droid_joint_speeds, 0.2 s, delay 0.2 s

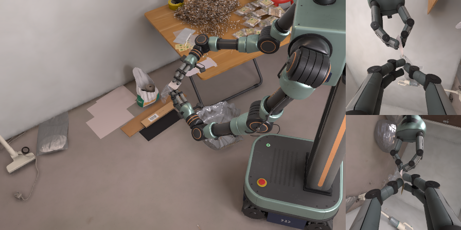R joints 21 3 62 78 -71 -114, 599 -53 699, 32 90 -28, -25 37 89, 0, tips 0 -8 145, 12 6 145, -12 6 145. L joints 16 -8 39 132 -57 -155, 602 9 679, 74 -63 24, 26 -6 -96, 0, tips 0 9 146, 12 -3 144, -12 -3 143. Torso joints 575. Camera 146 1086 1853, 27 -61 -75, -95 -29 -10

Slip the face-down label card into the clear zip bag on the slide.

[0.00, 0.00, 0.00, 0.00, 0.02, 0.01, 1.00, 0.000, 0.000, 0.000, 0.000, 0.000, 0.000, 0.000, 0.000, 0.000, 0.00, 0.00, 0.00, 0.00, 0.00, 0.00, 1.00, 0.000, 0.000, 0.000, 0.000, 0.000, 0.000, 0.000, 0.000, 0.000, 0.000]
